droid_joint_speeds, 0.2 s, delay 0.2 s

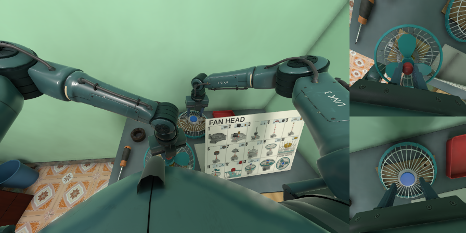R joints 91 28 -117 74 -81 65 -132, 544 -187 879, 1 -1 -100, -7 -100 1, 60. L joints 100 9 -110 117 90 -69 117, 297 -15 944, 1 0 -100, 18 -98 0, 26. Torso joints 439. Base. Head -8 48. Camera 107 -11 1366, 66 -9 -74, -14 -99 0

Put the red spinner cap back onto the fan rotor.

[0.00, 0.00, 0.00, 0.00, 0.00, 0.00, 0.00, 0.46, -0.05, -0.01, -0.04, -0.02, -0.06, 0.02, 0.01, 1.00, 0.000, 0.000, 0.000, 0.00, 0.00, 0.00]
